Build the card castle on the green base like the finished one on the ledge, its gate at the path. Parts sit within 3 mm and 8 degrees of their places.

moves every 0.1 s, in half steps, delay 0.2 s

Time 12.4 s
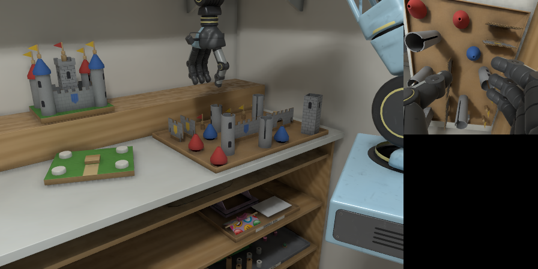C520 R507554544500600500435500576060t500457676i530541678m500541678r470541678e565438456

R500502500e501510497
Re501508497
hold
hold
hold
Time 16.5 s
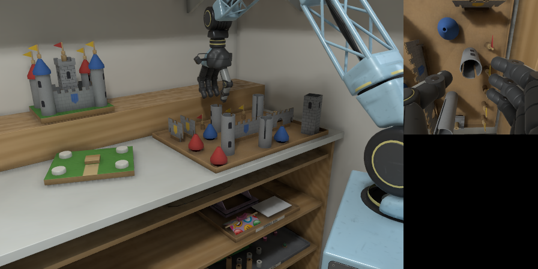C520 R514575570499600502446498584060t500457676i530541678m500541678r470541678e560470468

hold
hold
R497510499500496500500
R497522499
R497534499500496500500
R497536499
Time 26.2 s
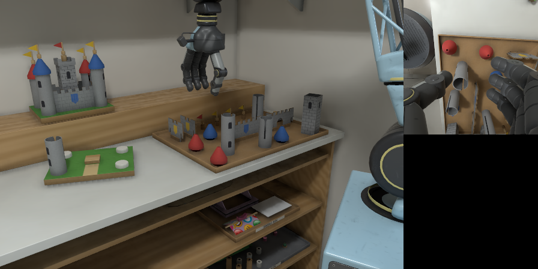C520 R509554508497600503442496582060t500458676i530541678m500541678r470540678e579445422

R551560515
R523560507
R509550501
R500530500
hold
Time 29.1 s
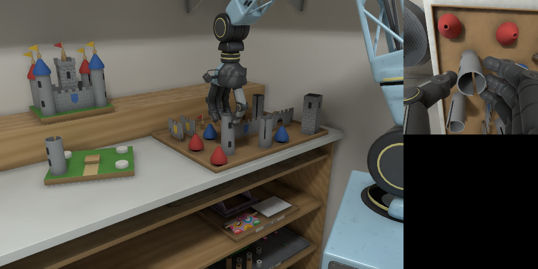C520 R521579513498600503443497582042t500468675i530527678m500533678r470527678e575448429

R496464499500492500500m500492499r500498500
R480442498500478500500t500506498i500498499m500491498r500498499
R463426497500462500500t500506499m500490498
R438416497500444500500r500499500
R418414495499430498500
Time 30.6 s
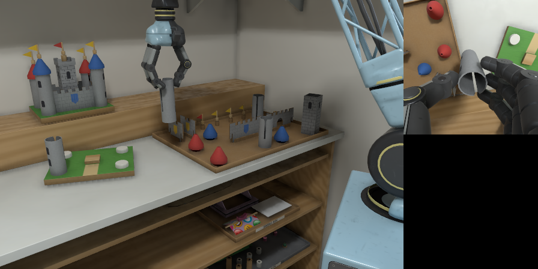C520 R467548509498600499414498450041t500469676i530524677m500533679r470523677e556457441

R384526510498422501500
R390546510499428503500
R415566511501440502500
R439576507501452502500
R468572504501470502500
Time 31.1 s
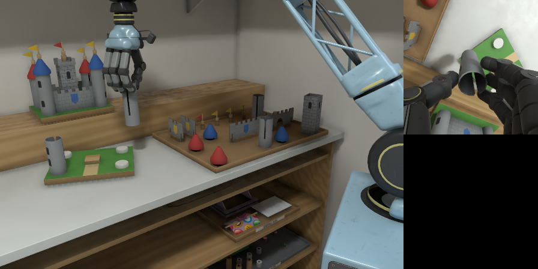C520 R440552510500600497460497408041t500469676i530524677m500533679r470523677e539472453

R490558503
R502532499
hold
hold
hold
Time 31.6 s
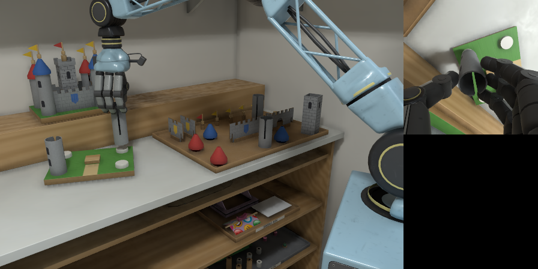C520 R432568511500600497483497402041t500469676i530524677m500533679r470523677e532481458

hold
hold
R501508504498500501500
R501516508496498501500
R499522511496498501500
R501520508
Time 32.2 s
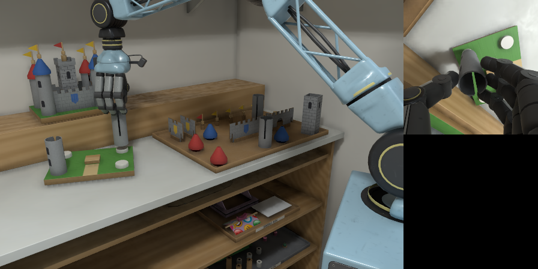C520 R432569511499600496483496402041t500469676i530524677m500533679r470523677e532481458

R501516502498500501500
R500514500
R500516500
R500514500
R500508500
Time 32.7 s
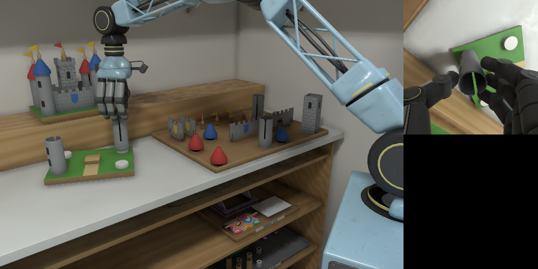C520 R432574513499600494483494402041t500469676i530524677m500533679r470523677e532483461

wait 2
Rt500505499i500499500m500492498
Rt500502500i500499500m500497500
Rt500499500i500501500m500501500
Rr500501500
Rt500499500i500502500m500501500r500502500
R500498500t500499500i500502500
R500480500t500497500i500504500m500503500r500504500
R502460499t500492499i500509500m500506499r500509500
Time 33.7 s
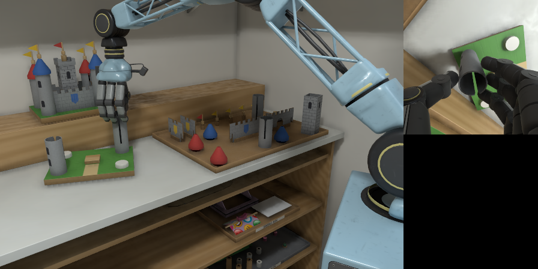C520 R432575513499600494483494402044t500468676i530525677m500535679r470525677e531483461

R509438501t500490500i500513501m500508499r500514501
R520430502i500512501r500512501
R549434507500502500500m500502500
R581442510500506500500t500498500m500499500
R611456512500510500500m500498500
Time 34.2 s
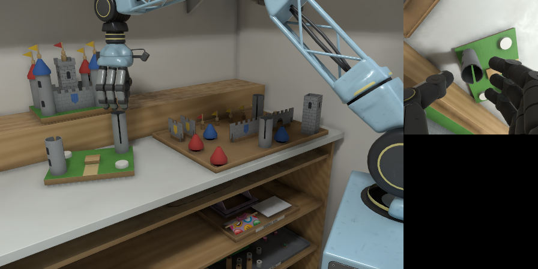C520 R436561513499600494483494402062t500458676i530539678m500543678r470539678e536478459

R622470513499512498500m500498500r500501500
R628486513499514498500
R630492513499516498500
R632496512501516497500
R630498513501516497500
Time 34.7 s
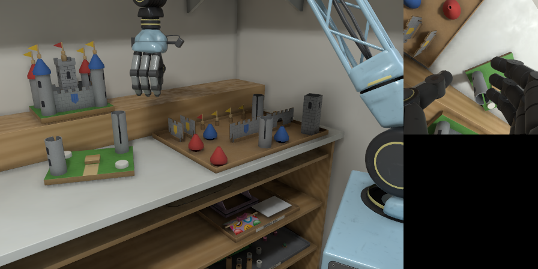C520 R464554516498600495473495404060t500457676i530540678m500541678r470540678e554464453

R628502513499518498500e558462452
R631502514499520498500e548466447
R627502516501518497500e545470452
R625502516501518497500e543476457
R625506516501518497500e538480461
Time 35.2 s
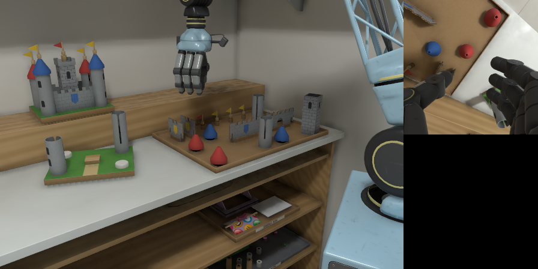C520 R498554520498600496458495409060t500457676i530540678m500541678r470540678e572452441

R623510515501516497500e532484462
R622514513499514498500e527486468
R620520514499514498500
R618528514501514497500
R616538513501514497500e517494488
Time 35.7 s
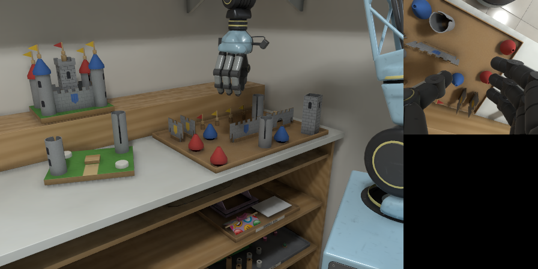C520 R533558524497600497444496417060t500457676i530540678m500541678r470540678e584446430

R594550510e506498498
R565562506499504498500e495504512
R537564505e487508519
R515558501e483508520
R502538499
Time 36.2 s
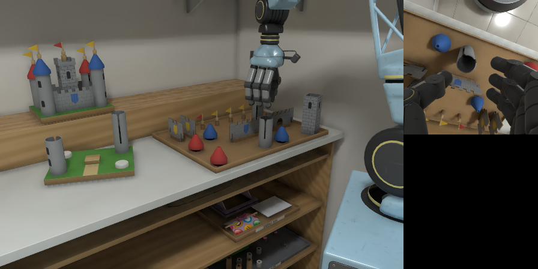C520 R554570526498600497439497421060t500457676i530540678m500541678r470540678e586446430

R500518500
hold
hold
R498502501
R499512503502502499500
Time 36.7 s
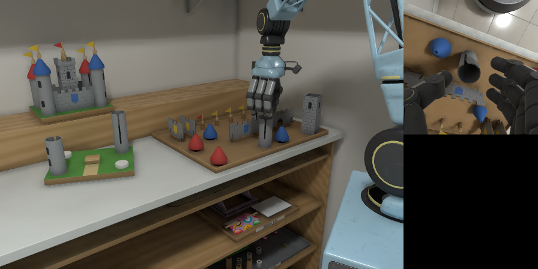C520 R555576526498600497439497421060t500457676i530540678m500541678r470540678e583447433

R497524505
R499534504
R501540504
R500536500
R500528500
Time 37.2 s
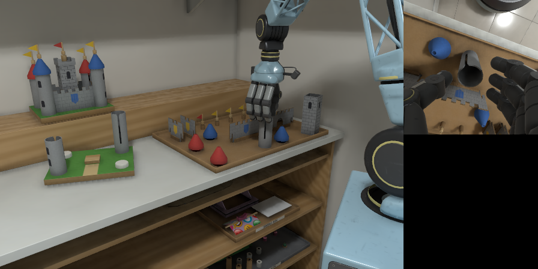C520 R555583527499600498438498421060t500457676i530540678m500541678r470540678e581449436

hold
R500504500
hold
hold
R500500500t500502500i500499500m500498500r500498500
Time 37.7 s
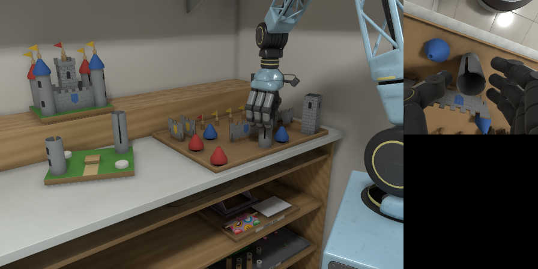C520 R555586527499600498438498421060t500457676i530540678m500541678r470540678e580449438

Rt500505500i500495500m500495500r500495500
Rt500509500i500492500m500491500r500491500
Rt500511500i500490500m500489500r500489500
Rt500502500i500500501m500499500r500499500
Rt500505499i500498500m500497499r500497499
Rt500507498i500497499m500496499r500497499
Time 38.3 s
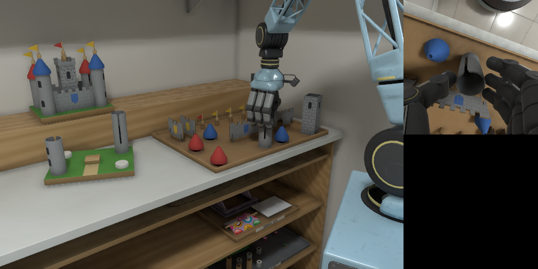C520 R555587527499600498438498421043t500466676i530532678m500532678r470531678e580449438

Rt500508498i500495499m500494499r500495499
R500498500
R500484500501504502500t500506499m500493499
R495466497501508502500i500498500m500492499r500498500
R480446492500518500500
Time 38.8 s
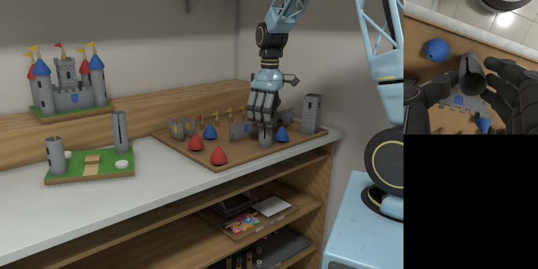C520 R555586527499600498438498422041t500469675i530529677m500533678r470527677e580449438

R460436481497528499500m500491498
R431442470498542501500t500506499i500499500r500499500
R410452462500554500500
R398466457500560500500
R398476457500560500500
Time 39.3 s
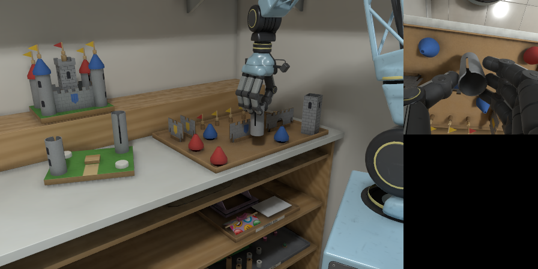C520 R544573523497600499420497440041t500469675i530527677m500533679r470526677e582447430

R401484461498562501500
R402488464498562501500
R403490466498564501500
R404490468501564502500
R404492470501566502500
